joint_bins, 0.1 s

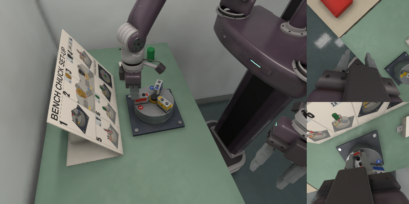R joints -15 45 27 70 0 38 35, 514 -63 128, 0 0 -100, -35 -94 0, 24. L joints 30 2 33 128 -13 -2 13, 337 348 229, 30 17 -94, 49 -87 1, 48. Torso joints 813. Base. Camera 633 372 624, -26 -58 -77, -93 37 4

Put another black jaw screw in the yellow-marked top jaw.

132 123 130 133 128 126 119 64 128 128 128 128 128 128 128 130 128 128 128 128
